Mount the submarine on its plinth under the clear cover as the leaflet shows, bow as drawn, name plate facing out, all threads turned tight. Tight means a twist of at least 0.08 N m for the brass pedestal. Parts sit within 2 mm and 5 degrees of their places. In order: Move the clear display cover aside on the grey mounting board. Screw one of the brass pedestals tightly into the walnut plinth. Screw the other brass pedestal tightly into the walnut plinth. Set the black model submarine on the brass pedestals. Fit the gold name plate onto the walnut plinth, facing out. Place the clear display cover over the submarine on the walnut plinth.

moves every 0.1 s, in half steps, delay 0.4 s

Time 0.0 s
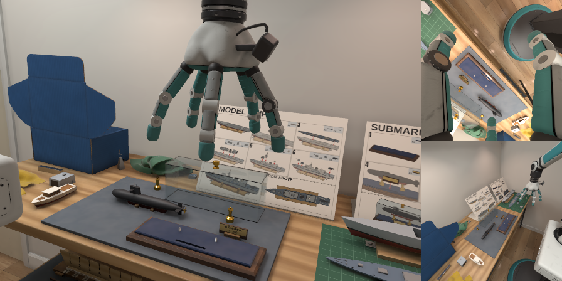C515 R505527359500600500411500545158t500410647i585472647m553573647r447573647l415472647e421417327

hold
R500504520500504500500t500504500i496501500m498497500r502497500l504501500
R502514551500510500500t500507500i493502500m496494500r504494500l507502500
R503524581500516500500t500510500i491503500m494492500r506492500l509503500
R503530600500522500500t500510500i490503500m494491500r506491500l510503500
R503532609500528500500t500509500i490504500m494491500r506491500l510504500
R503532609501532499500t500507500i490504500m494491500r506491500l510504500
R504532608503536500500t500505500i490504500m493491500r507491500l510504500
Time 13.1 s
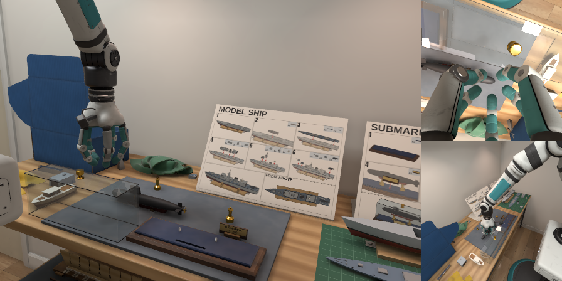C515 R439569442499600500437500577035t500475647i524492646m515520646r485521647l475492647e425434375

R556534574501412499500
R558536577501416499500
R553540569501428499500
R542542554501448499500
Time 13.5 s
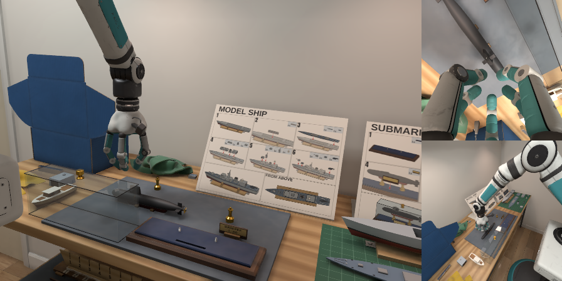C515 R449576456500600500404500529035t500475647i524492646m515520646r485521647l475492647e429443384

R525532534503470500500
R511514511503488500500
hold
hold
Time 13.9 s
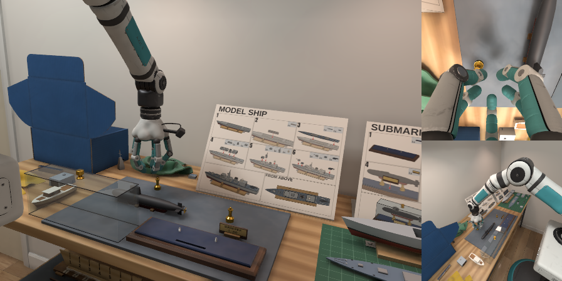C515 R462585474500600499407500464035t500475647i524492646m515520646r485521647l475492647e437463397

hold
R503516500
R506532500
R504538499
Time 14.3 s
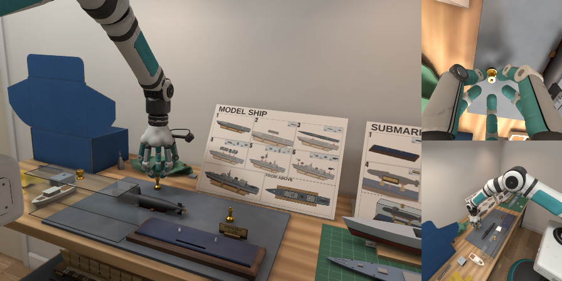C515 R465589477500600500410500456035t500475647i524492646m515520646r485521647l475492647e438465399

R503534497500500500500
R500528497
R500522497
R500514497
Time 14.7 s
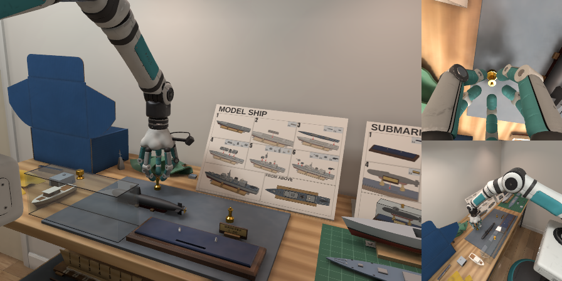C515 R465592477500600500410500456035t500475647i524492646m515520646r485521647l475492647e438468400

R500508497
hold
hold
Rt500503500i499500500m499499500r501499500l502501500
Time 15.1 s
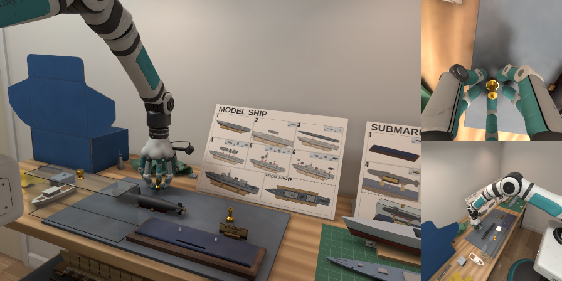C515 R465599477500600500410500456035t500475647i524492646m515520646r485521647l475492647e439473402

Rt500506500i495501500m497496500r503496500l505502500
Rt500509500i492502500m495493500r505493500l508503500
Rt500506500i490503500m494492500r506491500l508503500
Rt500506500i495502500m497496500r503496500
Ri495502500m499500500r502497500l505502500
Rt500504498i496501497m497496497r503496497l505502497
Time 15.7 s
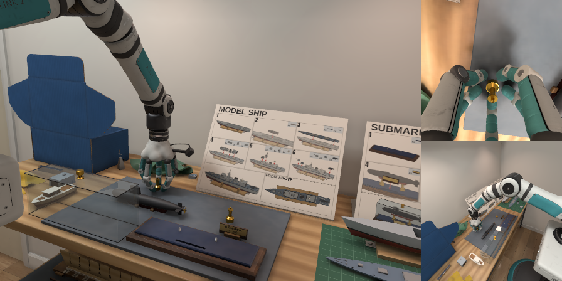C515 R465600477500600500410500456032t500477647i523493647m515520647r485520647l477492647e439473402

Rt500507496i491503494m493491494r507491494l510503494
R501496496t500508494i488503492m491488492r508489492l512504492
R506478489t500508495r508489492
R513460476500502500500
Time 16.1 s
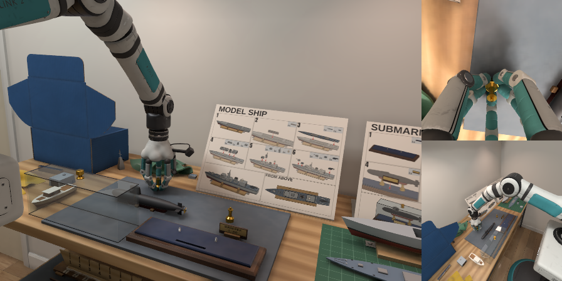C515 R465600477500600500410500456019t500484648i516495647m511514647r489515647l483495648e439473402

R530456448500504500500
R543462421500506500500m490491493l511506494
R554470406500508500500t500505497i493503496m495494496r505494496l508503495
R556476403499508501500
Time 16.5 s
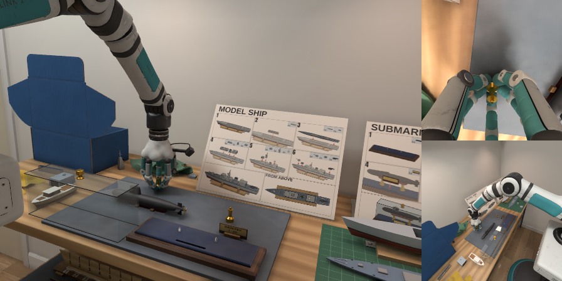C515 R465599476500600500410500456016t500485646i515495646m511513646r490514646l485495646e439472401

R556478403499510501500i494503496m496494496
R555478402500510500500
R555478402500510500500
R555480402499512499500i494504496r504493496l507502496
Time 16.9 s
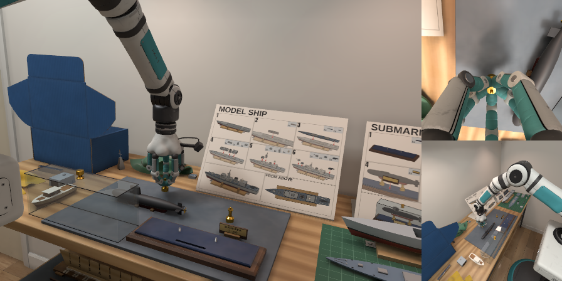C515 R474591462500600501408501460007t500489644i510496643m507509644r493510644l489496644e443459393

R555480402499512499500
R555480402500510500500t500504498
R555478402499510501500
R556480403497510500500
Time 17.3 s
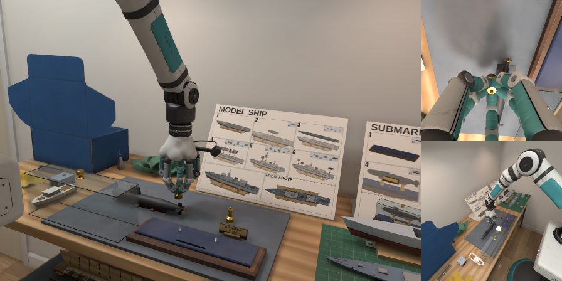C515 R486587441500600501406500467007t500489644i511496643m508509644r493510644l489496644e449449382

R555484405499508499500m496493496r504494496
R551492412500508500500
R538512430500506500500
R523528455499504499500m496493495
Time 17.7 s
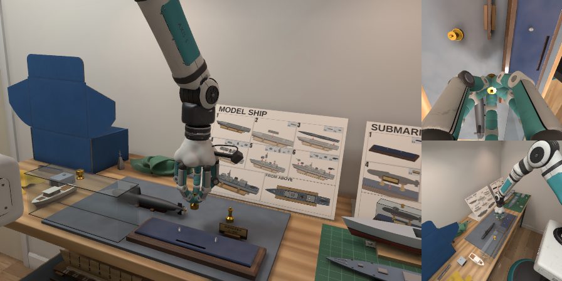C515 R498583420500600501403500475007t500489644i511496643m508509644r493510644l489496644e454442370

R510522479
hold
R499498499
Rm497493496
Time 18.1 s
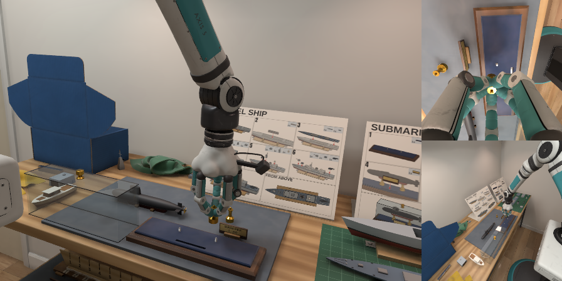C515 R509583401500600501402500481007t500489644i511496643m508509644r493510644l489496644e460441361

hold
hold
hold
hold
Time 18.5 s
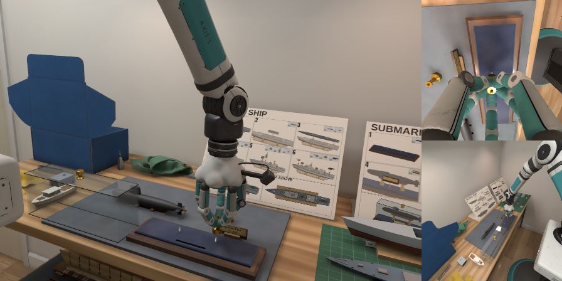C515 R510585400500600500402500481007t500489644i511496643m508509644r493510644l489496644e461441361

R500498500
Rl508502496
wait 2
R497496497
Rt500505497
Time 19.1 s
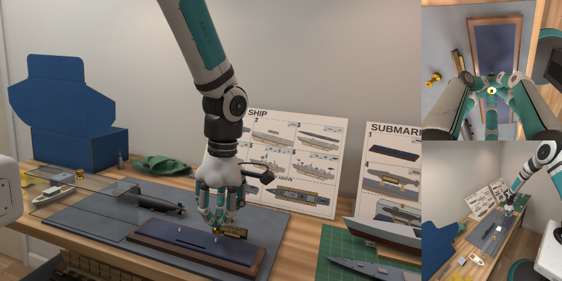C515 R510585400500600500402500481007t500489644i511496643m508509644r493510644l489496644e461441362

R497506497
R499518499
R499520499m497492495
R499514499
